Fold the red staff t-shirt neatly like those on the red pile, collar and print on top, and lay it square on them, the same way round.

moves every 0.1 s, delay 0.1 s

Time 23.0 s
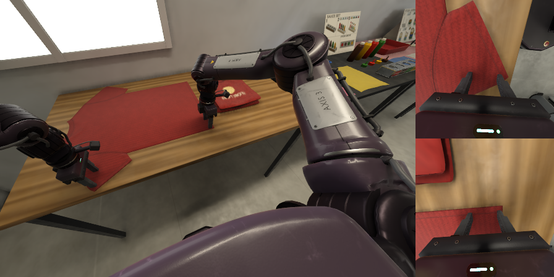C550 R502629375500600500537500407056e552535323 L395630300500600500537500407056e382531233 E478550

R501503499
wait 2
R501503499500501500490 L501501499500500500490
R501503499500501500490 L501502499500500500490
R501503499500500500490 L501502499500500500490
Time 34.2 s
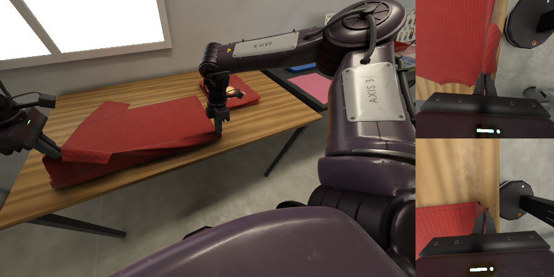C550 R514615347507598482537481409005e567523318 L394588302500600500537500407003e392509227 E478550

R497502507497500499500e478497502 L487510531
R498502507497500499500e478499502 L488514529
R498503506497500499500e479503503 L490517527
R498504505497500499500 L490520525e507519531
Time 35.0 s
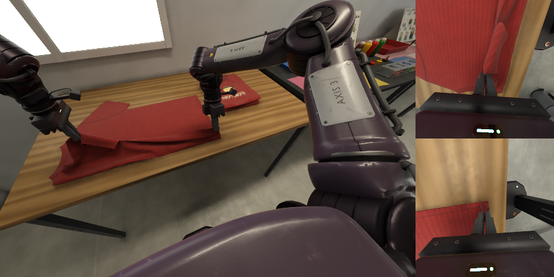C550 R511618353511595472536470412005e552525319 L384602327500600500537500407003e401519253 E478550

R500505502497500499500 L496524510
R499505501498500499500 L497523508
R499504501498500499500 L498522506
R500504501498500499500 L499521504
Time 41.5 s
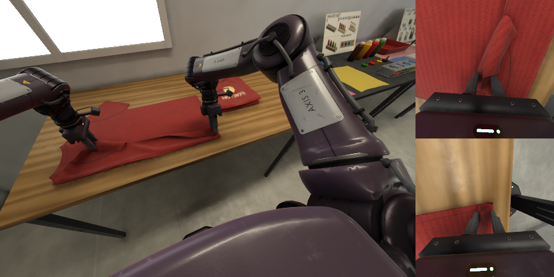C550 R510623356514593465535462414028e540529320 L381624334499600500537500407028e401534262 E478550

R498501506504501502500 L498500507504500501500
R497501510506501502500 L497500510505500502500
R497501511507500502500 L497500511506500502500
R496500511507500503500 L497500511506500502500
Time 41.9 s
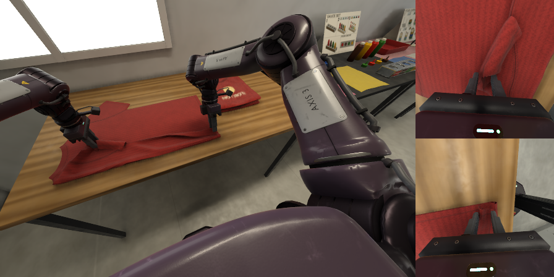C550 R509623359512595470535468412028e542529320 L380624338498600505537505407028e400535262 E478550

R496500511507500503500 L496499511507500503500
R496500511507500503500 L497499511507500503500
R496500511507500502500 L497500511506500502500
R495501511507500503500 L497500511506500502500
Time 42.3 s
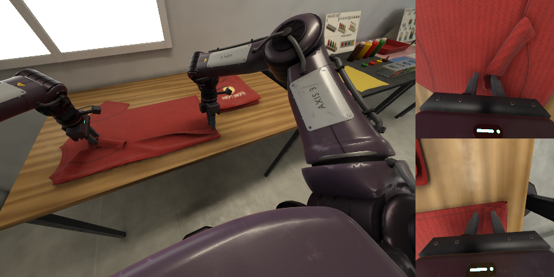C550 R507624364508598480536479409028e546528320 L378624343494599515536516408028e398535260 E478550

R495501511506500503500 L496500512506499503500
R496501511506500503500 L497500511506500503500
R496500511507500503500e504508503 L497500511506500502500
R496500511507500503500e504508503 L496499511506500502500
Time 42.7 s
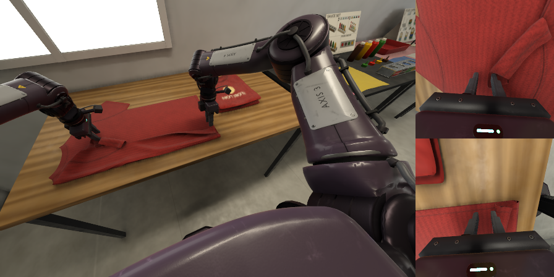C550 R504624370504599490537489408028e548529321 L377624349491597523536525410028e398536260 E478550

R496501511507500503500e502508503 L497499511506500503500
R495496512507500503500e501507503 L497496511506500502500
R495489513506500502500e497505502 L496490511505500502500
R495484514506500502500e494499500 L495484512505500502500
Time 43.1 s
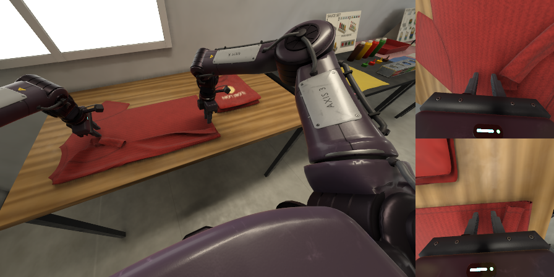C550 R502624376500600500537500407028e552531322 L375624354488594532535534413028e397537260 E478550

R495484514505500502500 L496483512505500502500
R495481514505500502500 L496480510504500502500
R495476511504500502500 L497475508503500501500
R496472509504500501500 L497472507502500501500
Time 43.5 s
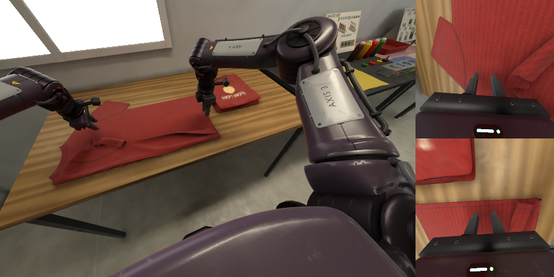C550 R499617382497600508537509408028e551529321 L373617360485591538534541415028e398536260 E478550

R497471508503500501500 L498471506502500501500
R498478506502500501500 L499478504
R499490502 L500490501
hold
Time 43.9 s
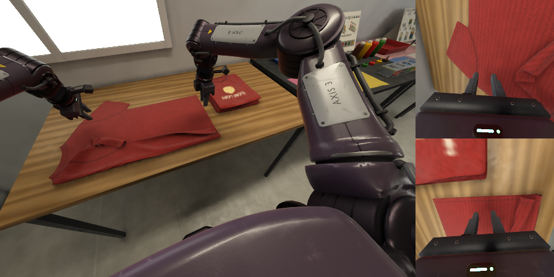C550 R498605387495599513537514408028e549525319 L371605363484590540533543416028e401532261 E478550

hold
hold
hold
hold
R502500498 L501499497
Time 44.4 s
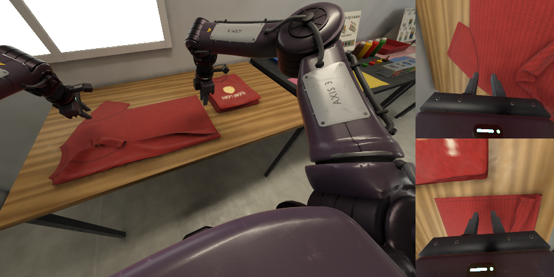C550 R497605387495599513537514408028e549525319 L371605363484590540533543416028e401532261 E478550

hold
R501499499
hold
hold
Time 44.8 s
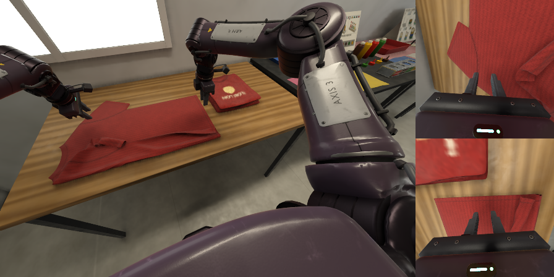C550 R498605387495599513537514408028e549525319 L371605363484590540533543416028e401532261 E478550

R497501490500500500472 L504500491499500499472
R492502481499501500500 L508502484496500498500
R488502475498501499500 L511503478494500498500
R486504472497500499500 L513504475493500498500
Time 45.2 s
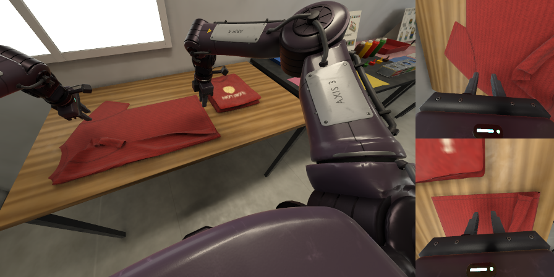C550 R496606383495599512536513408028e550524319 L373605360485591538534541415028e399531259 E478550

R484506469497500499500 L514505473493500497500
R484507466497500499500 L515507471492500496500
R482507464496500499500 L515507470491500496500
R482508465496500499500e488500499 L516508470491500497500
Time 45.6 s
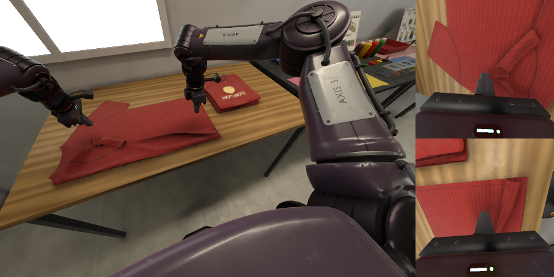C550 R489608370497600508536508407000e550524319 L379608349489595528536530411000e396528255 E478550

R483509466497500499500e488500499 L516509471492500497500
R484509468497500499500e488504501 L515509472492500497500
R485510470497500499500 L513510475493500497500
R487510474498499499500 L511511479494500498500
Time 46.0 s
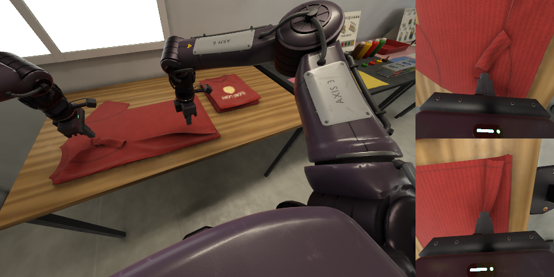C550 R481612355499600503536503407000e546524319 L385612336494599515537517408000e394527252 E478550

R490510480 L508511483496500498500
R493511485499500500500 L506510488497500499500
R495512489 L505512492
R497515493 L504514495
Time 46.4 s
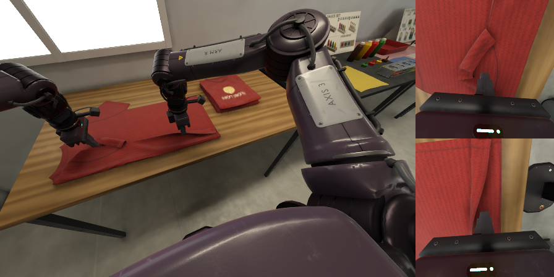C550 R476618346500600501537501407000e543527320 L389617329497600509537510408000e392528250 E478550

R498517495 L503516496e496514502
R499517495 L502516497e495517502
R499514496 L501513497
R500509498 L501509498
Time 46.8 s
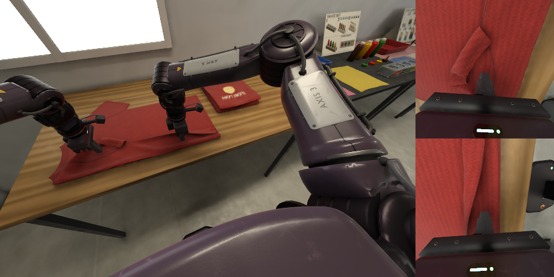C550 R474625343500600500537500407000e541531321 L390625327497600508537509408000e390533250 E478550

R504505500 L501504500501500500500
R507501504 L501501504
R511499509 L501499508502500501500
R516500513 L500499511502500501500
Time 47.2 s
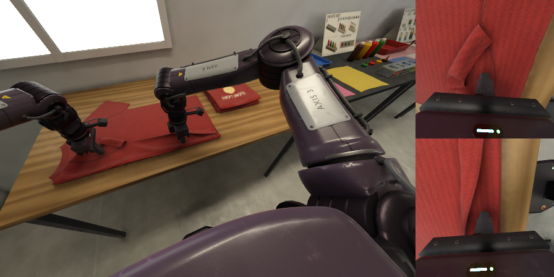C550 R475628344500600500537500407000e542532321 L390628328497600509537510408000e390535250 E478550

R519500515 L500499514503500501500
R521499517 L500499517504500502500
R521499518 L499499517504500502500
R521500519e506499500 L499499517504500502500
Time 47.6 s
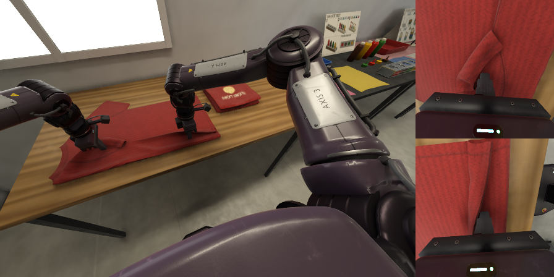C550 R482628351500600500537500407000e547533322 L389628334495599514537515408000e392535253 E478550

R519500518 L499499517504500502500
R517499517 L500499516504500501500
R515499516 L500499515504500501500
R514499515 L500499515504500502500
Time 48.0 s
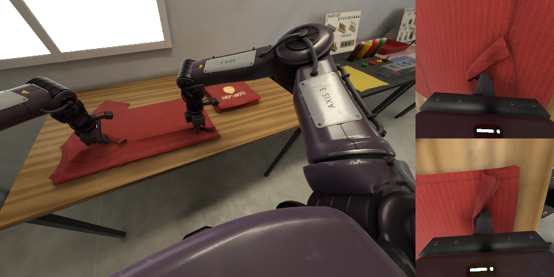C550 R490628359500600500537500407000e551532322 L388628342493598519536520409000e394537257 E478550

R514499516 L501499515504500502500
R513499516 L501499514504500501500
R512499516 L501499514504500501500
R511499517 L501499514504500502500
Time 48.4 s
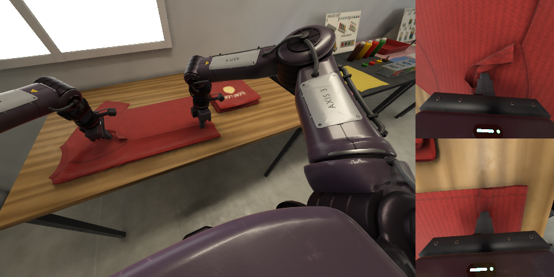C550 R496628367500600500537500407000e552533322 L388628349491596525536526410000e397538260 E478550

R510500517 L501498515504500502500
R508500515 L500498514504500502500
R505499515 L498499513504500502500
R503497514e487510502 L497498513504500501500
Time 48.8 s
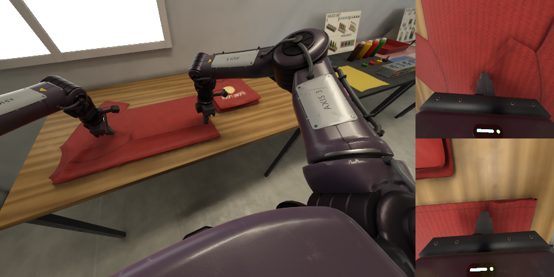C550 R500628375500600500537500407000e551534322 L388627356488595530535532412000e399540263 E478550

R501492513502500500500 L496492513504500501500
R500486513503500501500 L495485513504500502500
R498477513504500502500 L496478511504500502500
R498472511505500502500 L496472509503500501500
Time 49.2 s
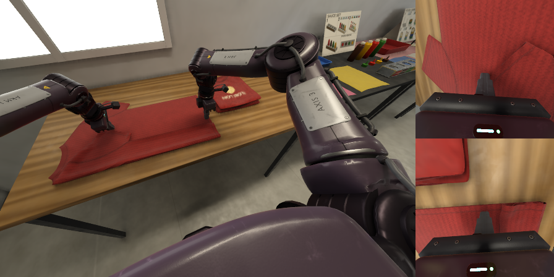C550 R501625381499600502537502407000e548535322 L386624363486592535534538414000e402540265 E478550

R497469509505500502500 L494469506503500501500
R497469508505500502500 L492470504503500501500
R497471507505500502500 L491472501502500501500
R498476504504500501500 L491475499502500501500
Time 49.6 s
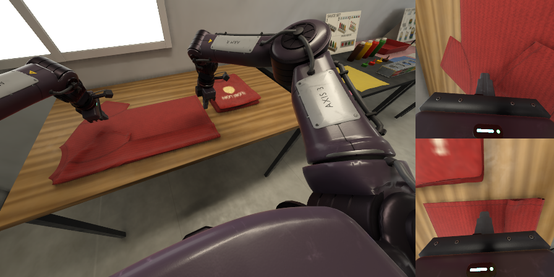C550 R499612387496599510537511408000e549530321 L383612367484590540533543416000e403536264 E478550

R499485502 L494485498
hold
R501500499
L501500499
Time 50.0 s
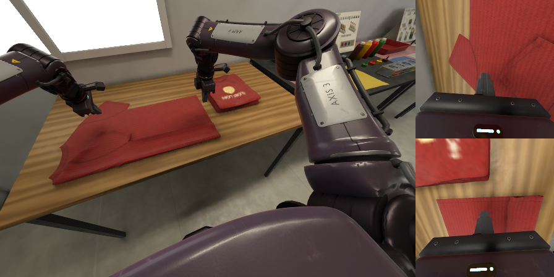C550 R498605388495599513537514408000e548527320 L380605367484590541533545417000e402533263 E478550

hold
hold
B501500500
B505500500
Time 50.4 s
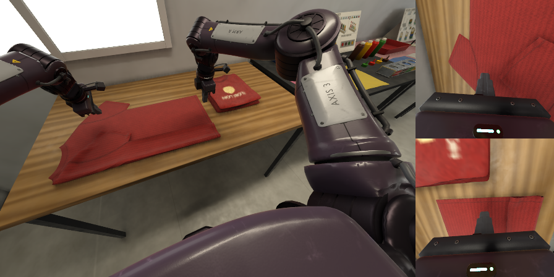C550 R498605388495599513537514408000e549527320 L380605367484590541533544417000e402533263 E478550

B511500500
B516501500
L500501500 B521501500
B526501500
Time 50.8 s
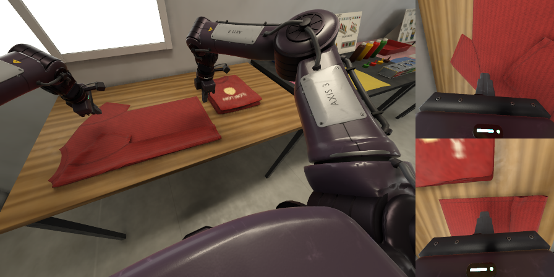C550 R498605389495599513537514408000e548527321 L380605367484590541533545417000e402533264 E478550

B531501500
B534501499
B537501499
B540501500
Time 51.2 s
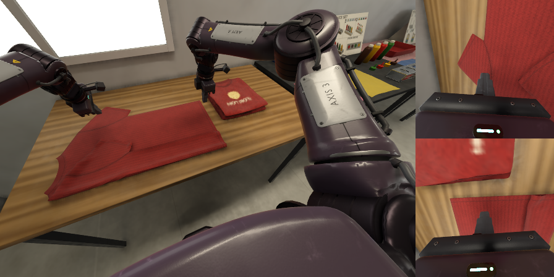C550 R498605389495599513537514408000e548527320 L380605367484590541533545417000e403533264 E478550

B542501500
B544501500
B545501500
B545501500
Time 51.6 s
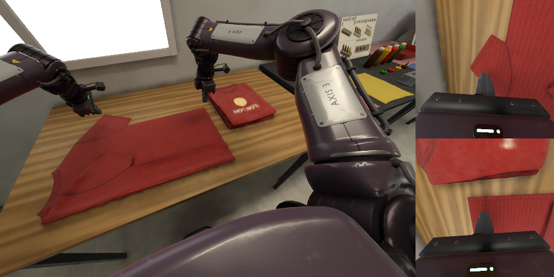C550 R498605388495599513537514408000e548527320 L380605367484590541533544417000e403533263 E478550

B544501500
B542501500
B541501499
B538501499
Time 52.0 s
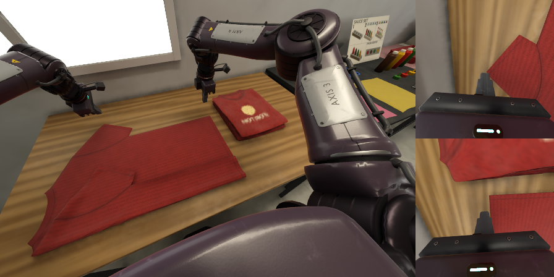C550 R499605388495599513537514408000e549527320 L380605367484590541533544417000e403533263 E478550

B535501500
B531501500
B527501500
B523501500
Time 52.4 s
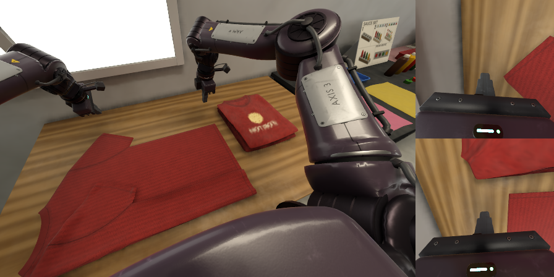C550 R499605388495599513537514408000e549527319 L381605367484590541533544417000e403533262 E478550

B518501500
B512501500
B507500500
hold
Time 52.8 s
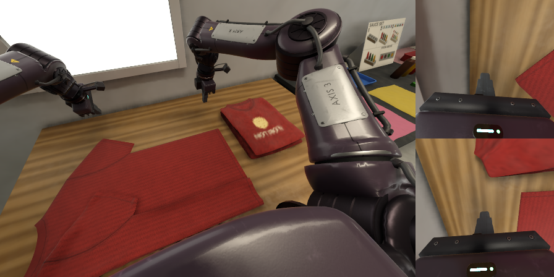C551 R499605388495599513537514408000e549527319 L381605366484590541533544417000e403533262 E478550

hold
hold
hold
hold
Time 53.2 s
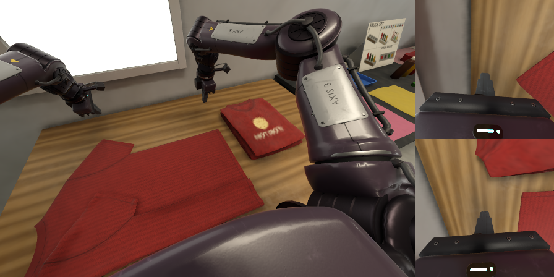C550 R498605388495599513537514408000e549527320 L380605367484590541533545417000e402533263 E478550

E506502
E526508
L501498498 E554518
E575524
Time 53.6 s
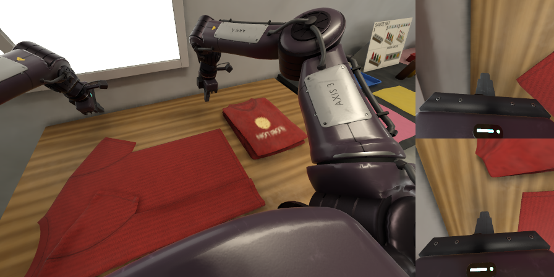C551 R504605388495599513534514407000e552527318 L385605371485590542530544416000e404533266 E480551

E577525
E555518
hold
R500499498
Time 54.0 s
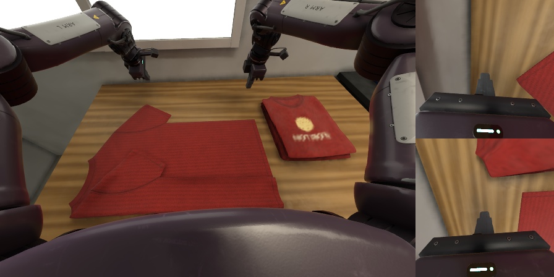C557 R553603382500599514504514401000e577524300 L434602401498590544503544410000e420530296 E498557

hold
hold
hold
hold
R501502490499500500540 L498501492498500500540
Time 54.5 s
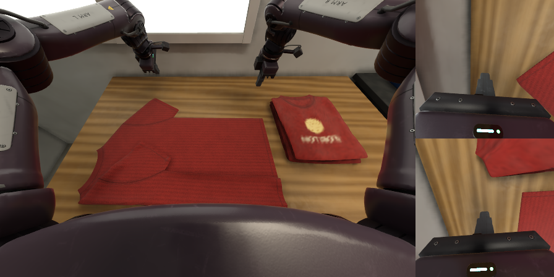C558 R559602380500599514500514401000e580524298 L441602403500590544500544410000e423530299 E500557

R501504481 L496504484495500500500
R502506474498500500500 L494506479493499500500
R502507470497500500500 L493507476491500500500
R502509467497500500500 L492509474490500500500
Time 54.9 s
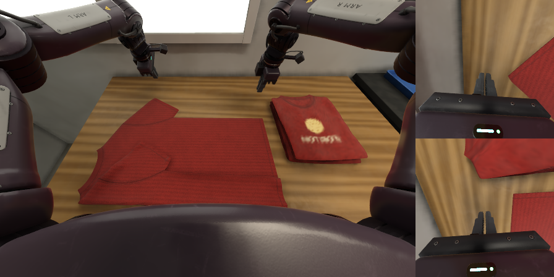C558 R559605371500599511500511401012e586523295 L439605397500593537500537407010e421529298 E500557

R502511465497500500500 L491510472490500500500
R501511465496500501500 L491511472490500500500
R501511467496500501500e514502492 L492511473490500500500
R501512470497500500500 L493512475490500500500
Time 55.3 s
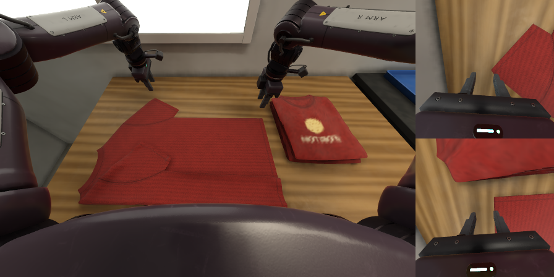C557 R560609357500600507500507400040e597524290 L435609386500598522500522402040e419529297 E500557

R501512473497500500500 L494512478490500500500
R501511479497500500500 L495512482492500500500
R501511485 L497511487494500500500
R501511490498500500500 L499511491495500500500
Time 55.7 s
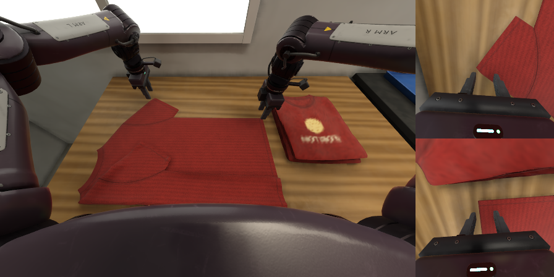C557 R560615347500600503500503400040e602525287 L433615377500600509500509400040e419530298 E500557

R500511493 L500511494496500500500
R500511495 L500511495497500500500
R500511496 L500511495498500500500
R500510497499500500500 L500511496498500500500
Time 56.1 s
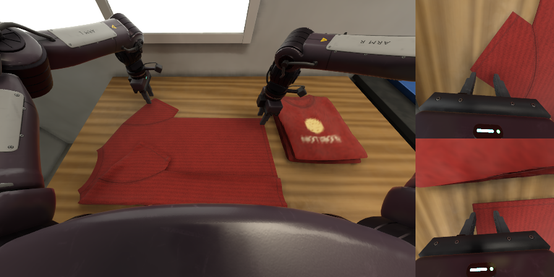C558 R560620344500600501500501400040e604528286 L433620375500600503500503400040e421533299 E500557

R500509497 L500510497498500500500
R500508498 L500508497
R500507498 L500506497499500500500
L500503497
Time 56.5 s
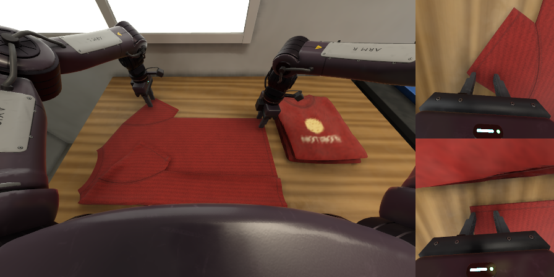C558 R560625343500600500500500400040e604530287 L433624374500600501500501400040e423536300 E500557

L500501498
hold
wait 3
R500499500
R499499500
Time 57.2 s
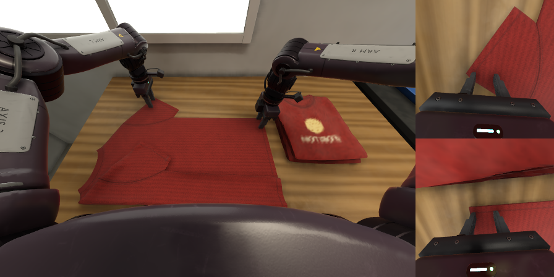C557 R560625343500600500500500400040e604530288 L433625374500600500500500400040e423536301 E500557

hold
hold
hold
R500501499 L500501498
R500504499 L499503498
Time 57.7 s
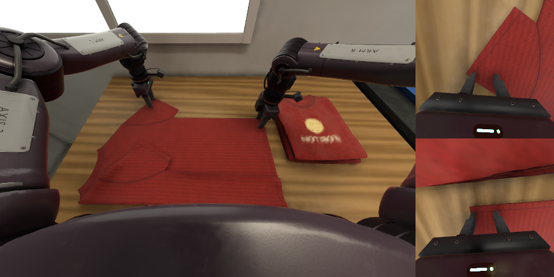C557 R560625343500600500500500400040e603530288 L433625374500600500500500400040e423536301 E500557

R500505499 L499504498
L500504498
R500501499 L500503498
hold
